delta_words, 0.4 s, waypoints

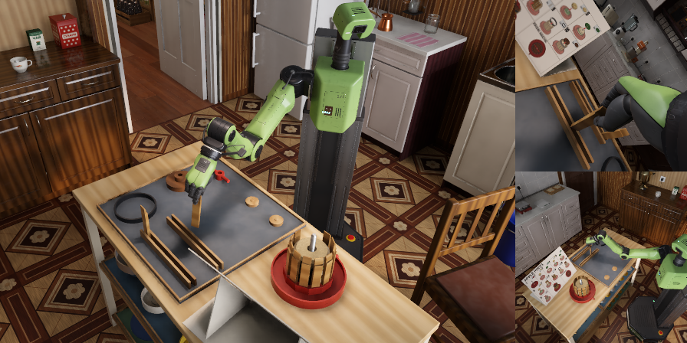R -153 898 1067, -23 97 5, -38 -5 -93, 0, tips 15 36 124, 16 56 125, 7 45 63, -10 43 56. Base. Camera 1093, 2 59 80, 100 -3 0

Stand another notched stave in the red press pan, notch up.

R up 1 away 1 cw 1t501511497i502488496m500500500r500499501 B447495614
